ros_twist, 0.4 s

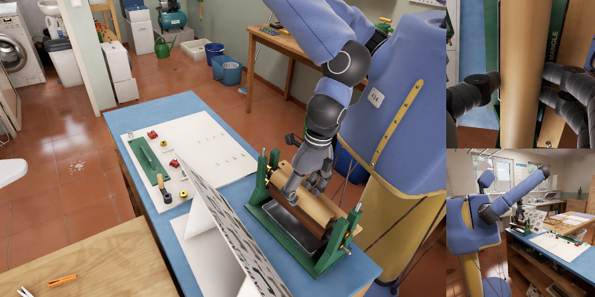R 490 144 1029, 1 -1 -100, -95 -33 -1, 42, tips 0 -32 176, 15 32 178, -15 32 178. Base. Camera 830 580 1595, -21 -75 -62, -96 27 0

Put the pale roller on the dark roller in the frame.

twist: {linear: {x: -0.002, y: -0.001, z: -0.015}, angular: {x: 0.00, y: 0.00, z: 0.00}}
gripper: {position: 0.027}
thumb: {thumb_x: 0.000, thumb_y: -0.025, thumb_z: 0.011}
index: {index_x: 0.000, index_y: 0.021, index_z: 0.007}
middle: {middle_x: 0.000, middle_y: 0.020, middle_z: 0.007}
cmd_vel: {linear: {x: 0.000, y: 0.000}, angular: {z: 0.000}}
